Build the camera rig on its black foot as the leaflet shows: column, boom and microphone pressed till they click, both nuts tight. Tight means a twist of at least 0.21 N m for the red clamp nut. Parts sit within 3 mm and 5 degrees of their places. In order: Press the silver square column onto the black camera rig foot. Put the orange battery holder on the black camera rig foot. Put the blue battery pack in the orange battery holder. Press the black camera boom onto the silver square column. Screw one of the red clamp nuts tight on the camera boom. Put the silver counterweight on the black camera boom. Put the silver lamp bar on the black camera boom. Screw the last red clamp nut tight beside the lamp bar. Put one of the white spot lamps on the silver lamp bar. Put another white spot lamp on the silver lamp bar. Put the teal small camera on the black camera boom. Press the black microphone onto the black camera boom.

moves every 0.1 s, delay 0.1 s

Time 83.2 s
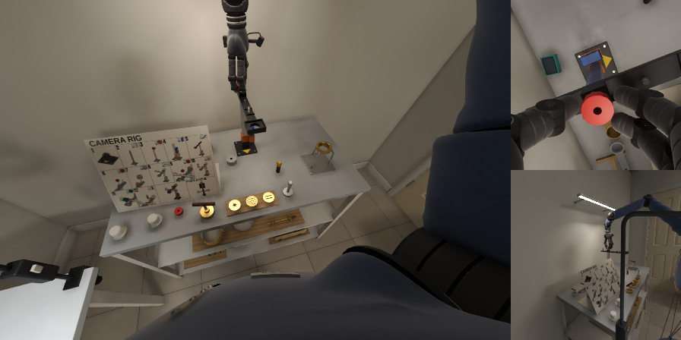C552 R484577421500600500501500400034t500471676i515527678m485527678e564453350

R498498499500448501500
R499498498500449500500
R499498497500450500500e484489489
R498498498500452500500
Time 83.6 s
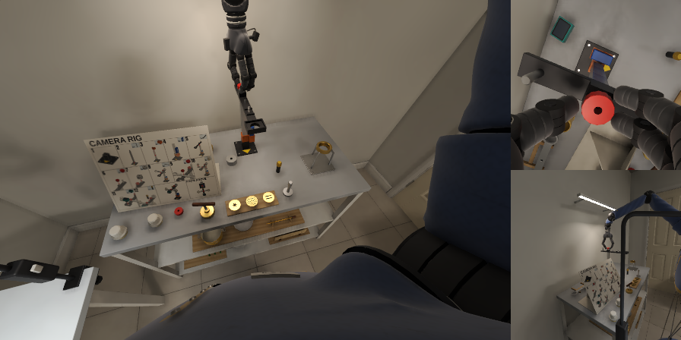C552 R483577421500600500571500430034t500471676i515527678m485527678e558447344

R498499498500453500500e491496496
R499499497500453500500e498501501
R500499498500453500500e501502503
R500499498500453500500e501502503
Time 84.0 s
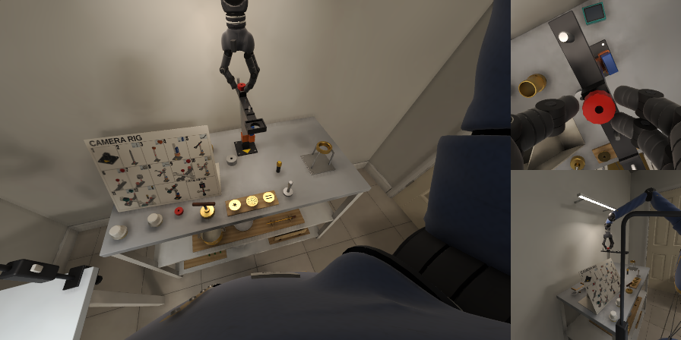C552 R483577421500600500600500494034t500471676i515527678m485527678e556445342

R499499497499452500500e500503503
R499498497499452500500e500503503
R499498498500453500500e500502503
R500498498500453500500e500502503
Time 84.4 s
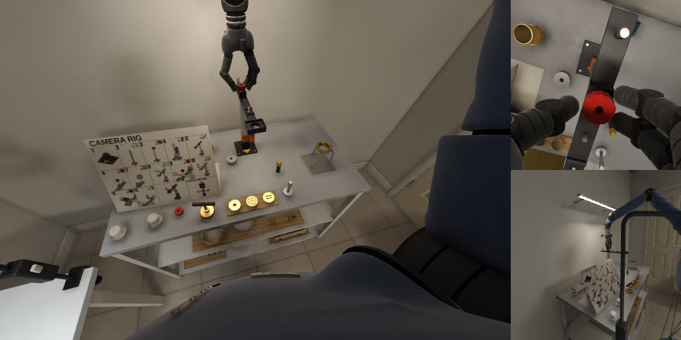C552 R483577420500600500579500562034t500471676i515527678m485527678e556445342

R500499497500453500500e500503503
R500499498500465500500e499503503
R500499499500484500500
R499498499
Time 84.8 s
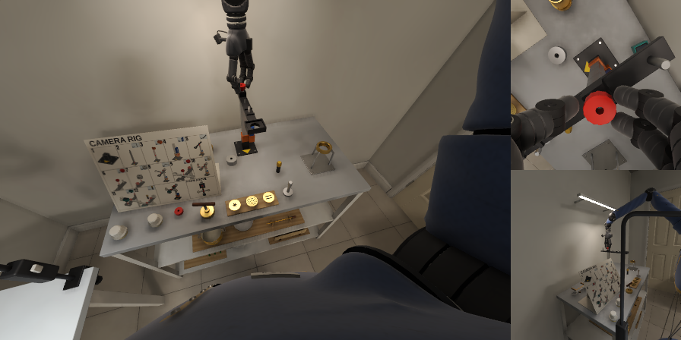C552 R484577420500600500539500592034t500471676i515527678m485527678e556445342

hold
hold
hold
R499499498500501500500t500505500i500496500m500495500e502506506
R499499498500503500500e505509509
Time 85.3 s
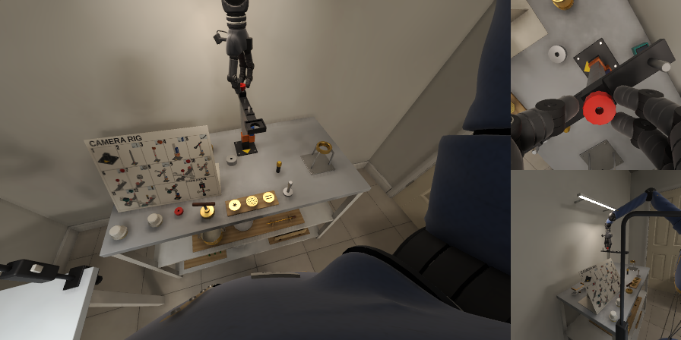C552 R483577420500600500540500592032t500472676i515527678m485526678e557445342

R500499499500505500500t500505500i500496500m500495500e506510511
R499499499500509500500t500505500i500496500m500501500e509513513
R498499499500525500500t500505500i500501500e513518518
R498499499500543499500t500504498i500497499m500495498
